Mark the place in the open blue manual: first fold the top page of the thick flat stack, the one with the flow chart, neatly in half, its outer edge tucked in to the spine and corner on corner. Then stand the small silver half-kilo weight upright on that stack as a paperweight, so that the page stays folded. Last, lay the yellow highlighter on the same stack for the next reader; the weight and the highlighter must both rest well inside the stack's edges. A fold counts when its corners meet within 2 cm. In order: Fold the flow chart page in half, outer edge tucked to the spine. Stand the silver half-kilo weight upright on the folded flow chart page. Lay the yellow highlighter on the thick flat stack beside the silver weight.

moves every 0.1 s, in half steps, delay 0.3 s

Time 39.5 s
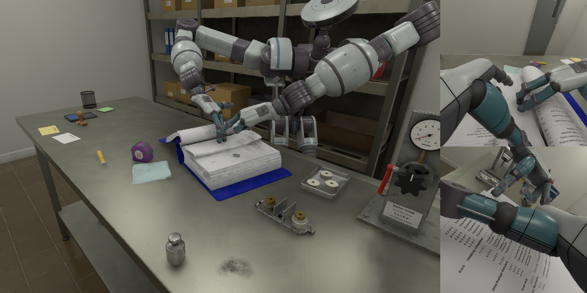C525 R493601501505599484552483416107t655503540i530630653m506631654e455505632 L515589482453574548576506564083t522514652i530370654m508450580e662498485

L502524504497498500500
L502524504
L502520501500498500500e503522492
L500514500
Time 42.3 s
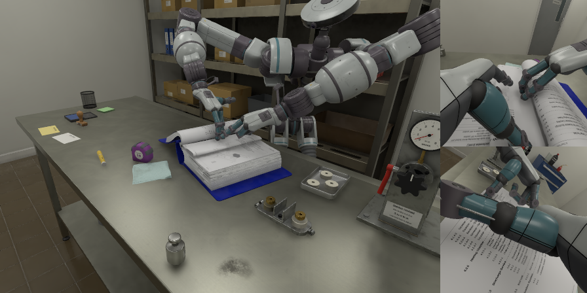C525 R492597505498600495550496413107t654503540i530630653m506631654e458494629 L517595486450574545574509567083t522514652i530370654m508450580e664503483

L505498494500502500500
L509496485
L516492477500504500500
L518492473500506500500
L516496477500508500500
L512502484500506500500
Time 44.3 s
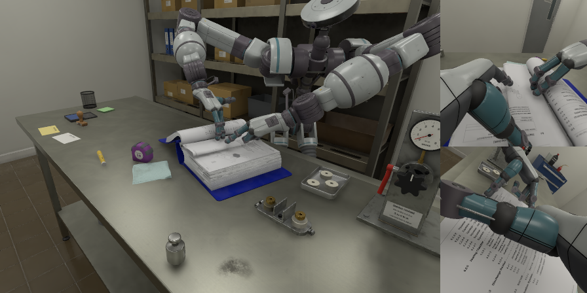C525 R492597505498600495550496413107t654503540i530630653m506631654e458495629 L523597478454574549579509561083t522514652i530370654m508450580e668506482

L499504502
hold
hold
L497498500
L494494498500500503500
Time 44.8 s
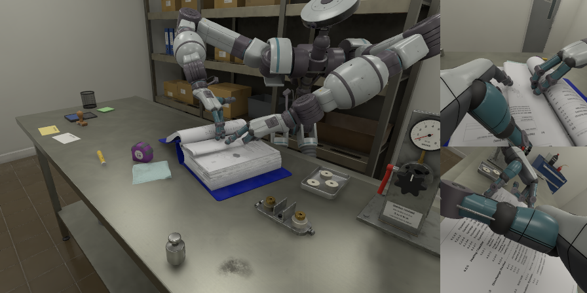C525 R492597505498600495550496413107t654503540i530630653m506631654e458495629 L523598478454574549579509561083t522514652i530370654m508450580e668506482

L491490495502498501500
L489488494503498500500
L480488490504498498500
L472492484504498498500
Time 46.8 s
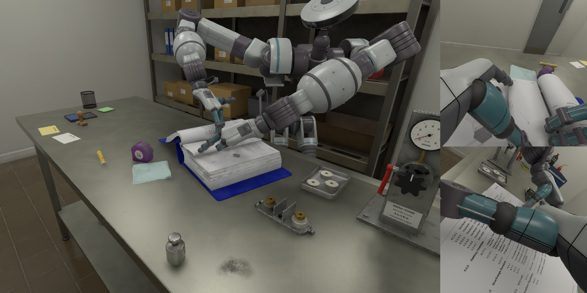C525 R492597505498600494550496413107t654503540i530630653m506631654e458495629 L499596464456570556576496565083t522514652i530370654m508450580e643513484

L496508505e505514496
L500506503e501512496
hold
L500498500
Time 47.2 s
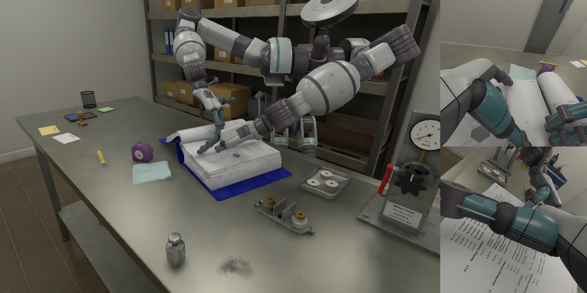C525 R492597505498600494550496413107t654503540i530630653m506631654e458494629 L498598465455570556576497565083t522514652i530370654m508450580e643515483

hold
L499500502
hold
L500502500
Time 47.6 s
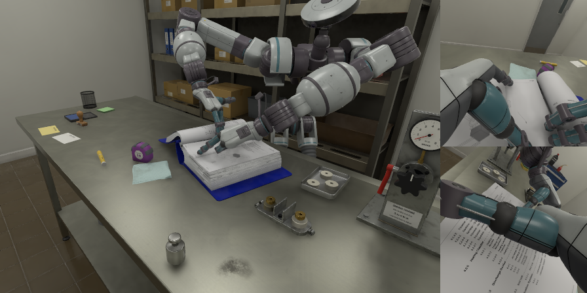C525 R492597505498600495550496413107t654503540i530630653m506631654e458494629 L498599465455570556576497565083t522514652i530370654m508450580e643516483

L499504502
L499504502
L500504500
L500504500
L500504500
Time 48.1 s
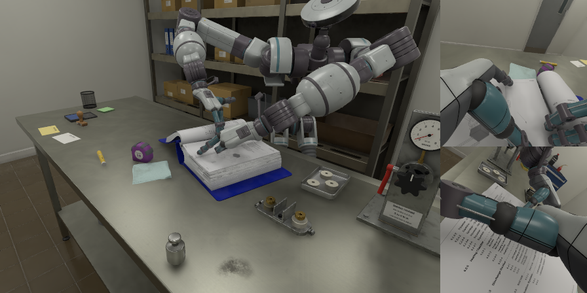C525 R492597505498600495550496413107t654503540i530630653m506631654e458494629 L498599466455570556576497565083t522514652i530370654m508450580e643516483

hold
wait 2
R499476492t487486540i500497501m500496500 L500502500500500500500
R495450481500502500500t461478575i500493501m500493500
R487432462501506498500t427483592i500490501m500490500
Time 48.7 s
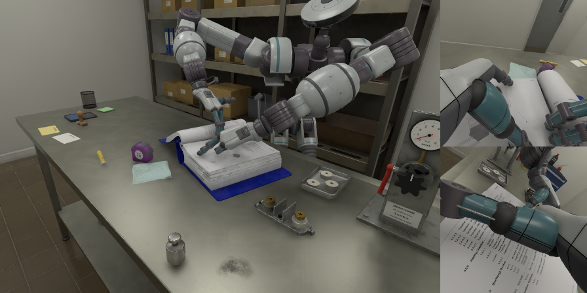C525 R492597505498600495550496413107t654503540i530630653m506631654e458494629 L498600466456570557576496564083t522514652i530370654m508450580e643517483

R480430441503510500500t397503573i500490500m500490500e496492469
R472436422503514500500t404517540i500491500m500489500e491492450
R467446411501516498500i500490500m500489500e487498442
R463452408500518500500t475510502i500490500m500489500
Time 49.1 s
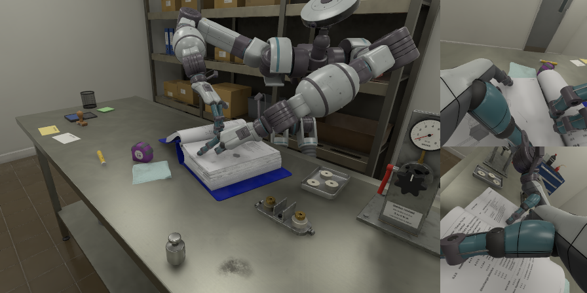C525 R491588500498600495548496412119t617481613i530622655m506624654e458494628 L498600466456570557576496564083t523514652i530370654m508450580e643517483

R463460408500520500500t494506500i500491500m500495500
R462464405500520500500t499507500i500496500m500495500
R462468405498520499500t500509500i500497500m500496500
R466478413498518499500t500510500e484530432
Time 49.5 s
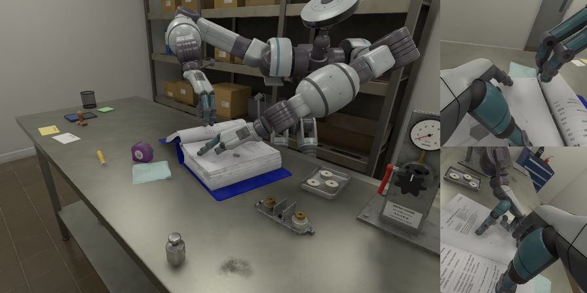C525 R484575483498600497538498407092t522497653i530609655m506610654e455493616 L498600466456570557576496564084t523514652i530370654m508450580e643517483

R475484425500516500500t500501500i500498500m500499500e489524439
R480488431499514502500t500509500i500492499m500496499e495514441
R483492434499512502500t500501500i501500500m500499500e498512443
R486496436499512502500t500504500i500502500e504498445
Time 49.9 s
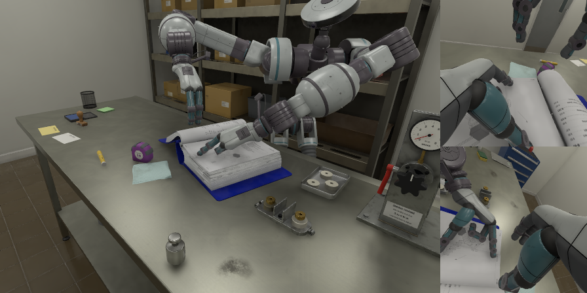C525 R476568463499600498524498403077t521507653i530604655m506604654e452499600 L498600466456570557576496564084t523514652i530370654m508450580e643517483

R486500436499512502500m500502501e514476443
R490500431497512500500m500501500e523460434
R493504424498512499500
R494508419500514500500
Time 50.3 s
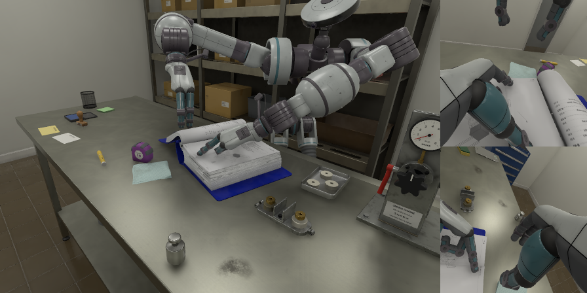C525 R472566449499600499515499401071t521511654i530602655m506602654e452501587 L498600466456570557576496564084t523514652i530370654m508450580e643517483

R496516411499514502500
R500524402499516502500
R504532397499516502500
R511534395497514500500e556488389
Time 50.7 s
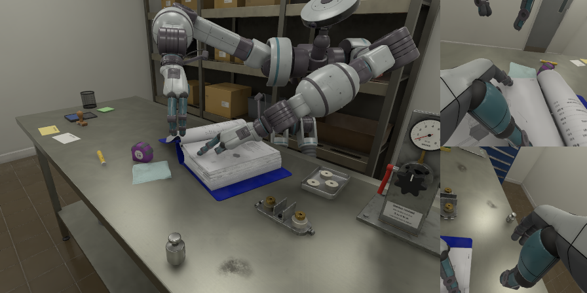C525 R470567434500600500505500400071t521512654i530603655m506603654e458492571 L498600466456570557576496564083t523514652i530370654m508450580e643517483

R512538396497514500500e560496390
R512538396499514502500
R510538396499514502500
R511538395499516502500
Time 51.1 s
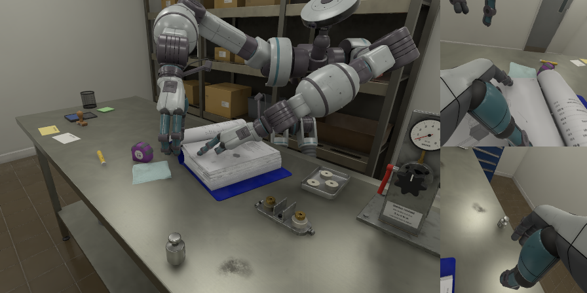C525 R471572412500600501494501400071t521512654i530603655m506603654e468488548 L498600466456570557576496564083t523514652i530370654m508450580e643517483

R510538396499516502500
R511536395499514502500
R511536397497514500500e562578407
R511534405499512502500e562592414
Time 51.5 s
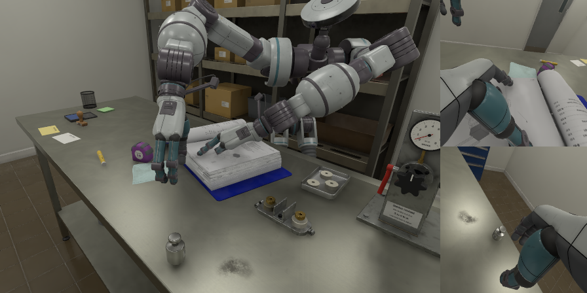C525 R473580390501600502483502402071t521512654i530603655m506603654e481493525 L498600466456570557576496565084t523514652i530370654m508450580e643517483

R508530425499510502500e557580433
R504522445499508502500
R503510470
R503502487498502503500 L499500502
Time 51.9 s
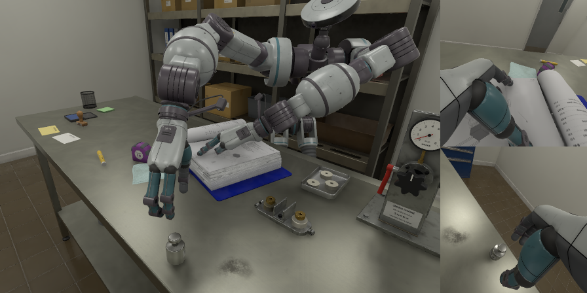C525 R476587369502600502473503404071t521512654i530603655m506603654e495510505 L498600466456570557576496565083t523514652i530370654m508450580e643517483

hold
R500500500
Ri500499500m500499500
R500522500t500504500i500496500m500496500 L500502500
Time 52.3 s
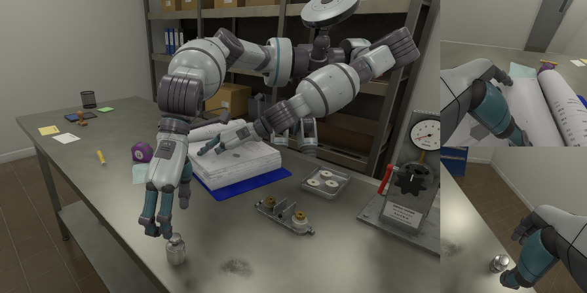C525 R476590362501600502469503405071t521512654i530603655m506603654e502519497 L498600466456570557576496564084t523514652i530370654m508450580e643517483

R500548500
R499566502t500501500i500499500m500499500
R497566500t500506500i500496500m500498500
R499558502t500501500i500499500m500499500
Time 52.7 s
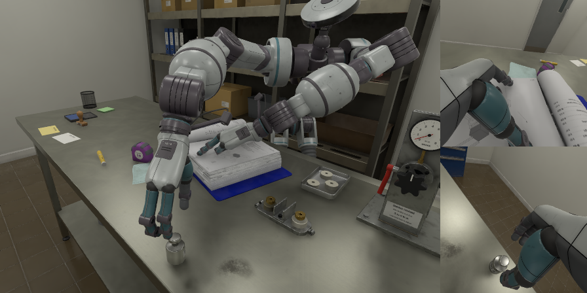C525 R476591362501600502468502405069t521513654i530602655m506602654e502519497 L498600466456570557576496564084t523514652i530370654m508450580e643517483

R500550500t500503500i500497500m500498500
R500542500t500499500i500501500m499500500
R500538500m499500500
R500526500m500501500
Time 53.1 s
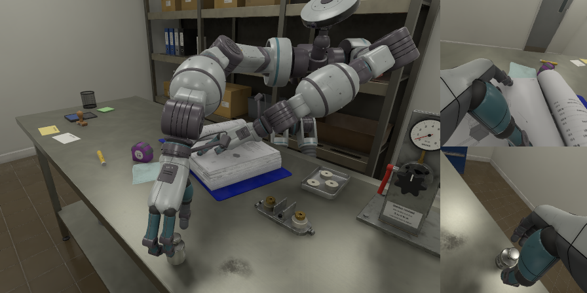C525 R476605362501600502469502405060t522518654i530598655m506599654e502525496 L498600466456570557576496564084t523515652i530370654m508450580e643517483

Rm501500500
hold
hold
Rt500501500i500499500m500499500
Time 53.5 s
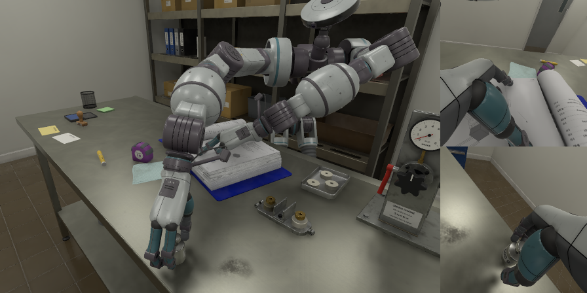C525 R476612362501600502469502405061t522517654i530599655m505599654e502530495 L498600466456570557576496564084t523514652i530370654m508450580e643517483

Rt500504500i500495500m500496500
Rt500505500m500495500
Rt500505500i500495500m500495500
Rt500504500i500495500m500495500
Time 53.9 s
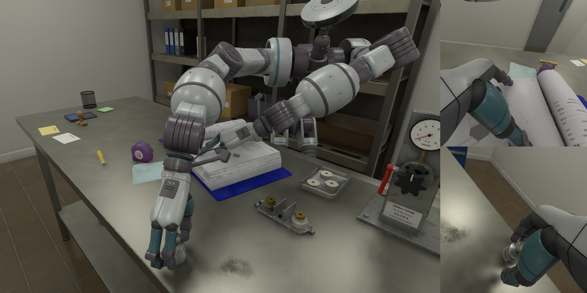C525 R476612362501600502469502405061t522517654i530598655m506599654e502530495 L498600466456570557576496564084t523514652i530370654m508450580e643517483

Rt500504500i500495500m500495500
Rt500504500i500495500m500495500
Rt500505500i500495500m500495500
Rt500505500i500499500m500495500
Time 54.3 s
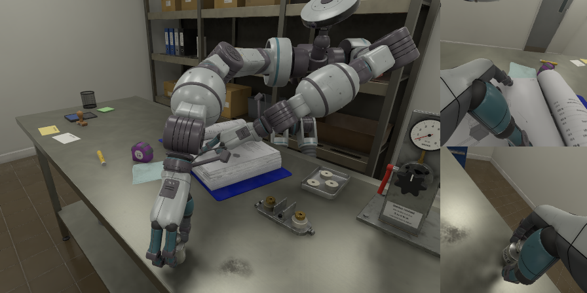C525 R476612362501600502469502405048t522523654i529591655m506592654e502530495 L498600466456570557576496564084t523514652i530370654m508450580e643517483

Rt499505500i500501500m500495500
Rt499505500m499500500
Rt500502499i500498500m500499500
Rt501509498i500493499m500497499
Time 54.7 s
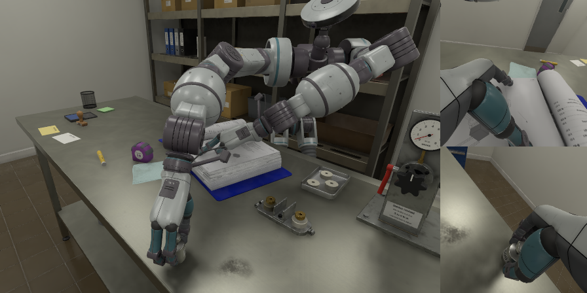C525 R476612362501600502469502405038t522529654i529588655m506586655e502530495 L498600466456570557576496564084t523514652i530370654m508450580e643517483

Rt501516496i500488498m500493498
Rt501519495i500488497m500493497
Rt501516496i500491498m500494498
Rt501517496i500491498
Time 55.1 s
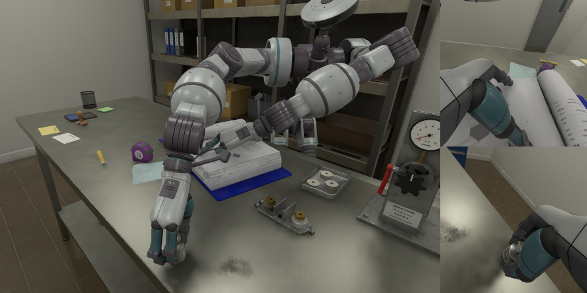C525 R476613362501600502469502405035t522531653i530586655m506585654e502530495 L498600466456570557576496564084t523514652i530370654m508450580e643517483

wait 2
R500476500
R500450500
R500424503t502518495i499489497m501493498
R500412513t502520495i499488497
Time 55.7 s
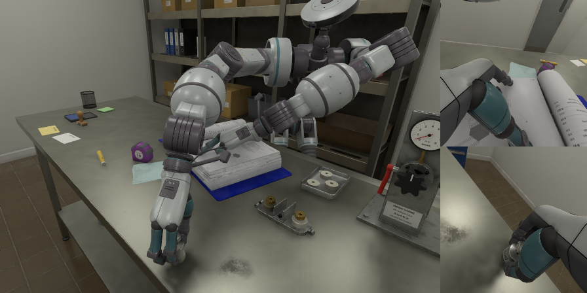C525 R476612362501600502469502405034t521531653i530586654m505585654e502530495 L498600466456570557576496564084t523514652i530370654m508450580e643517483

R499412524t502522494i500486496m501492497
R499418534t502523494i500485496m500491497
R495426552
R494428566e453414567
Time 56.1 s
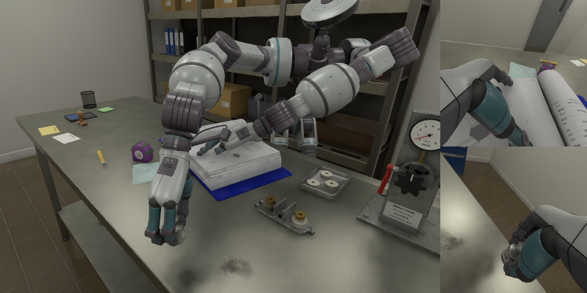C525 R476597364501600501468501405033t522532653i530586655m506585654e500521498 L498600466456569557576496564084t523515652i530370654m508450580e643517483

R494436584e449414579
R496444593e447422588
R494456599e446434592
R493462601e448446594
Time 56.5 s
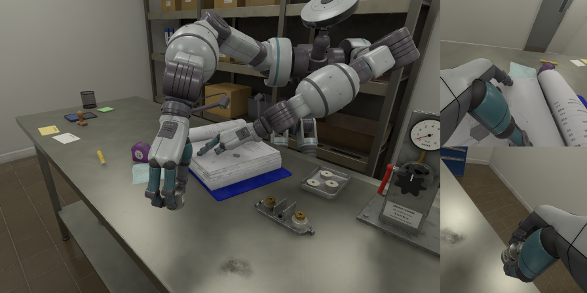C525 R475583375500600501469501405033t522532653i530586654m505584654e491505509 L498600465456569557576496564084t523515652i530370654m508450580e643517483

R492464602e451454596
R494466602e454462596
R496468603e458468597
R499470603e460476598
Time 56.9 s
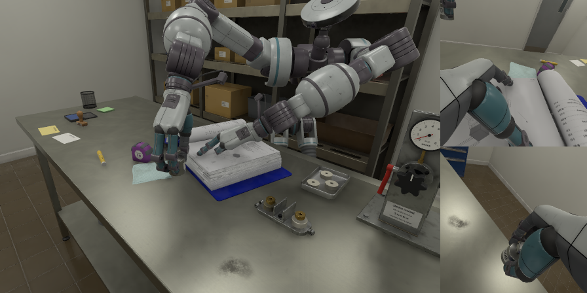C525 R474574396500600501468501405033t522532653i530585654m505584654e480490529 L498600466456569557576496564084t523515652i530370654m508450580e643517483

R503476604e461486599
R510480604e464490599
R515488605e466498595
R520494604e471502594
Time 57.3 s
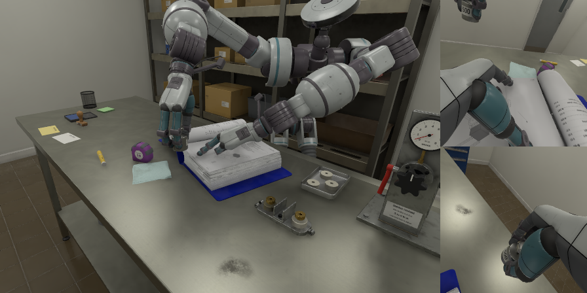C525 R473568418501600500468501405033t522532653i530585654m505584654e470482550 L498600466456569557576496564084t523514652i530370654m508450580e643517483

R527502602e474506589
R533506601e479506585
R538512598e485504582
R541520595e492502572
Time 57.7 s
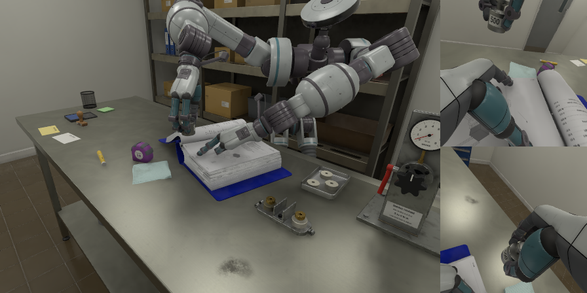C525 R477567440501600500469501405033t522532653i530585654m505584654e463482572 L498600466456569557576496564084t523515652i530370654m508450580e643517483

R543528589e498498562
R543534581e501494551
R540536566e501496534
R535540550e499500517
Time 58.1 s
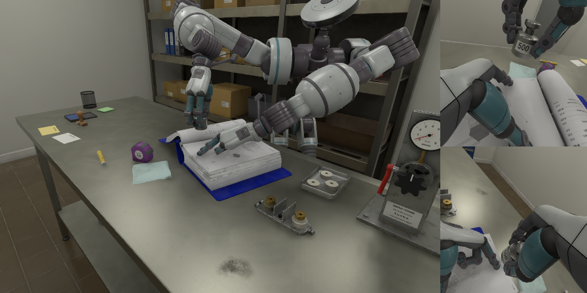C525 R486571461501600500469500405033t522532653i530585654m505584654e459484590 L498600466456569557576496564084t523515652i530370654m508450580e643517483

R533544533e494508501
R531546522e491518488
R526540512e491520485
R518530506e493518487
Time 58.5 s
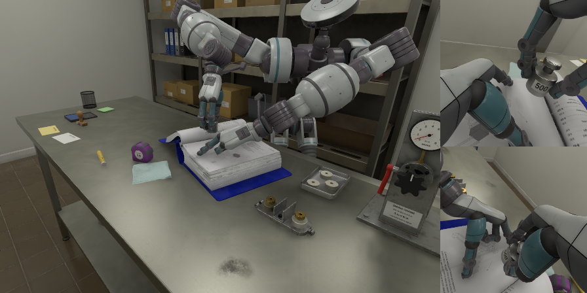C525 R494579474501600501469501405033t522532653i530585654m505584654e458484598 L498600466456570557576496564084t523514652i530370654m508450580e643517483

R510514503e496510492
Re500502497
hold
hold
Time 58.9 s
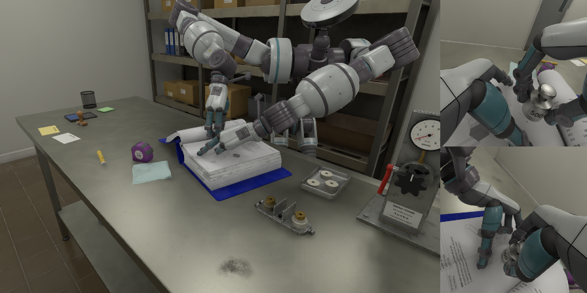C525 R499588476501600502469502405033t522532653i530585654m505584654e456488596 L498600466456570557576496564084t523515652i530370654m508450580e643517483

hold
R500500497
R501504496
R501508496
R501508496
R501508496
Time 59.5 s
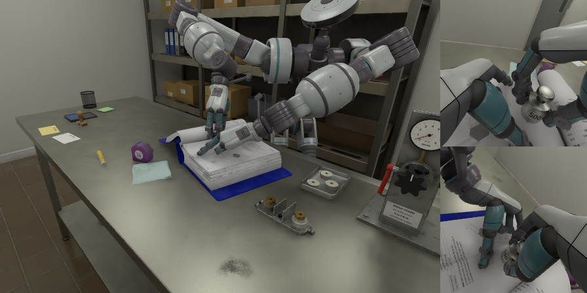C525 R499588476501600502469502405033t522532653i530585654m505584654e456489595 L498600466456570557576496564084t523514652i530370654m508450580e643517483

R501508496
R502508497
R501508498
R500508500
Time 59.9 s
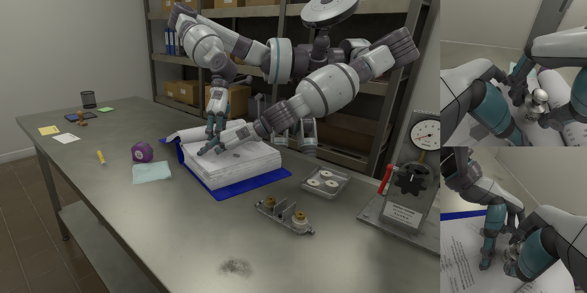C525 R499591475501600502469502405033t522532653i530585654m505584654e455491593 L498600466456570557576496564084t523514652i530370654m508450580e643517483

R500508500
R502508501
R502508501
R500506500
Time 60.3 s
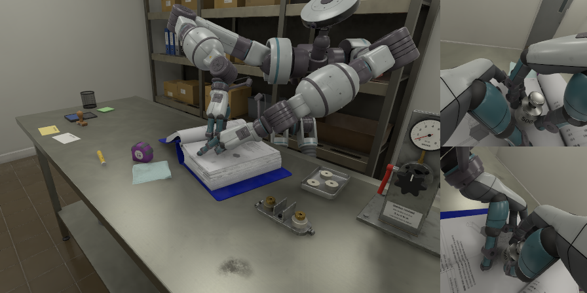C525 R499593474501600502469502405033t522532653i530585654m505584654e454493592 L498600466456570557576496564084t523515652i530370654m508450580e643517483

R500506500
R500496500 L500500500500500500500
hold
hold
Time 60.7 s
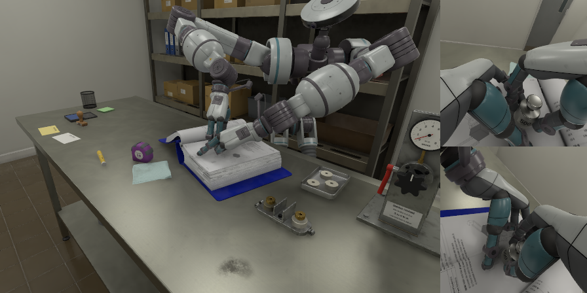C525 R500595474501600502469502405033t522532653i530585654m505584654e453495591 L498600466456570557576496564084t523514652i530370654m508450580e643517483

hold
hold
hold
R500502500t500514497i499491498m501495499 L500498500
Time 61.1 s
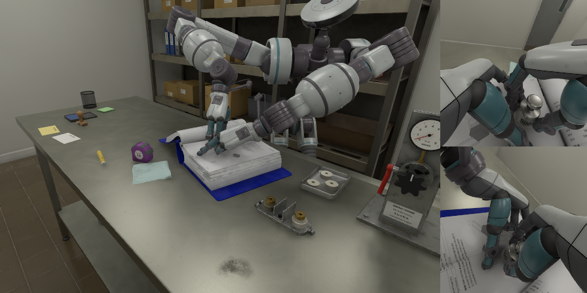C525 R499595474501600502469502405033t522532653i530585654m505584654e453495592 L498600466456570557576495564084t523514652i530370654m508450580e642517483

Rt500502500i500498500m500499500 L501494498
R500502500t500499500i500501500m500501500 L504490495499500502500
R500502500 L505486494
Rt500500499i500501500m500501500 L509484489
R500496500t500499500i500501500m500501500 L513480487
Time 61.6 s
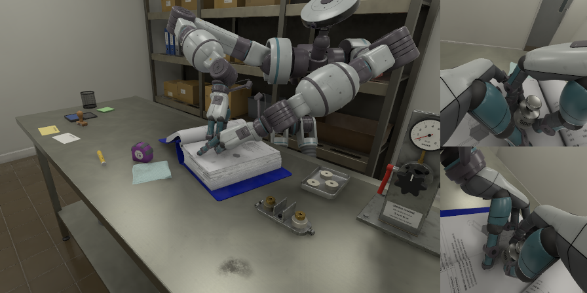C525 R500595474501600502469502405034t522531653i530586655m505585654e453495591 L498599466456570557576496564084t522514652i530370654m508450580e643516483

R500478500t500496500i500504500m500504500 L518478483499502502500
R500474500t500491500i500508500m500508500 L513484490
R502486501t500490500i499511500m500510500 L506492495500500500500
Ri499506500m501508500
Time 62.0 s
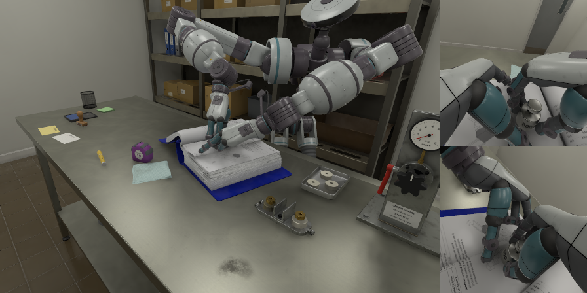C525 R500595474501600502469502405038t522529653i530588655m505586654e453495591 L500596463456570556576496564084t522514652i530370654m508450580e645514483

hold
Ri500499500
R500498500
R502482501 L512488491
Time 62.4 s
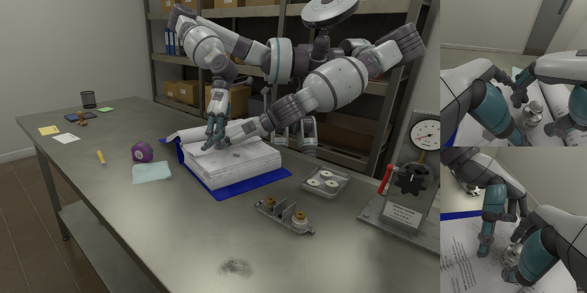C525 R500591474501600501469502405057t522520653i530598655m505596654e454493593 L502594462456570556577497564084t522514652i530370654m508450580e647514483

R502458501 L522476482
R497440500499500502500 L535464471
R492432501499502502500 L543460470
R479434501499504502500 L550458468
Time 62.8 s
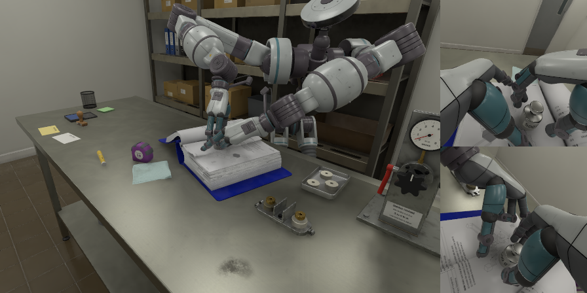C525 R500590474501600502469502405059t522518653i530597655m506598654e455492593 L503593461456570556577497564084t522514652i530370654m508450580e647513483

R466440501500506500500 L550460471499502502500
R440454502500510500500e517470533 L555462472497502500500e543470503
R418466502500516500500e514476534 L558466474e541462509
R404480504500518500500e510488530 L560468481498502499500
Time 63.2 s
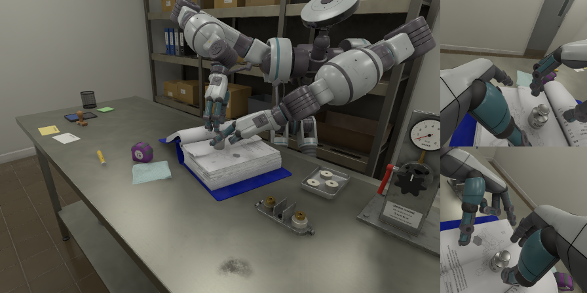C525 R497577475500600500467500406059t522518653i530597655m506598654e458484598 L511585455456570556577497564084t522514652i530370654m508450580e655508483

R397492506500520500500e504496524 L563472483497502500500
R394498504499520502500e502498517 L565474485497502500500
R395498502500520503500e501498511 L568476487497504500500
R396500503502520501500e501500506 L569480490497504500500
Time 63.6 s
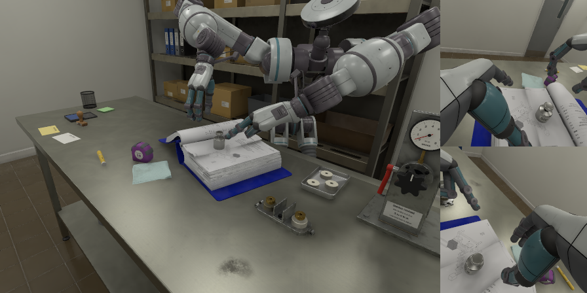C525 R481569475501600500458501409059t522518653i530597655m506598654e461480605 L524578450456571555577498564084t522514652i530370654m508450580e664502484

R395502505502520501500e499502502 L569480493497504500500
R394506504499520502500e496506499 L569478493497502500500
R394512504499520502500 L569480493497502500500
R397520506500518503500 L569480493496504499500
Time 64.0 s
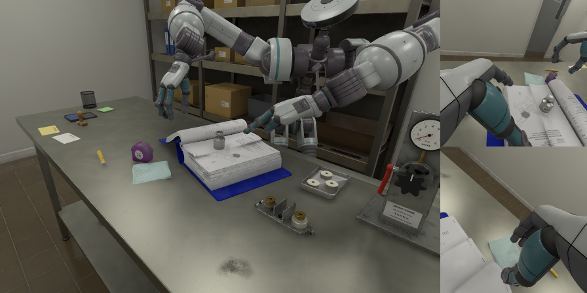C525 R459569476501600500445501416059t522518653i530597655m506598654e461480608 L538573447456572554578500562084t522514652i530370654m508450580e677499485

R399528506500518503500 L567482491496504499500
R401536504500516503500 L563482493497504500500
R404546504500516503500 L559482493497502500500
R406550503499514502500 L548484494497502500500
